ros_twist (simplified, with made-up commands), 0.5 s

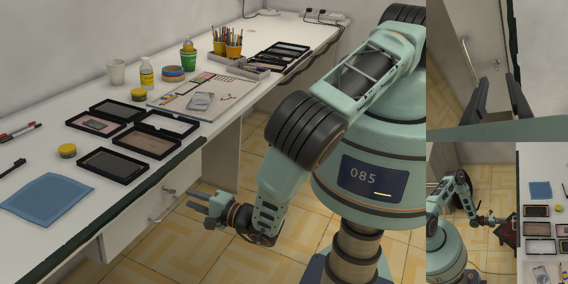R 296 -424 798, 0 -100 0, 0 0 100, 30. Camera 981 45 1444, -75 -43 -50, -50 87 1

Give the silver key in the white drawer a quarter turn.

twist: {linear: {x: 0.008, y: -0.097, z: 0.002}, angular: {x: 0.00, y: 0.00, z: 0.00}}
gripper: {position: 0.024}
